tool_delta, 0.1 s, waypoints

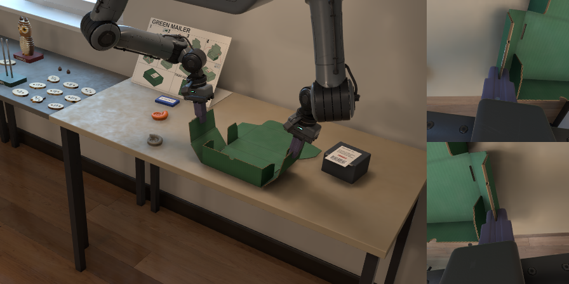R 294 848 1431, -15 98 11, 81 19 -56, 2. L 0 848 1636, 15 98 -10, 81 -18 -56, 2. Base. Camera 973, 2 50 87, 100 -5 0

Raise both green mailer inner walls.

R498470489483500500498 L501530489518500500498 B500500500
